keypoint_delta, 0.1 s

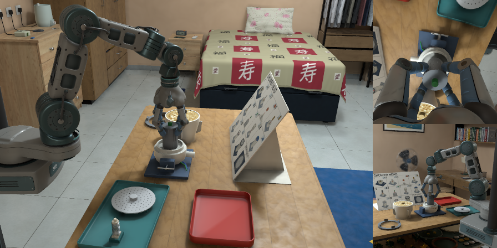R -50 533 1134, 0 100 0, -75 0 67, 47, tips 0 -33 157, 34 0 157, 0 33 157, -33 0 157. Base. Camera 675, 0 41 91, 100 -1 0

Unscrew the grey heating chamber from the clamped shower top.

R499498500489500510511500491t500504499i495499498m500495499r505500498
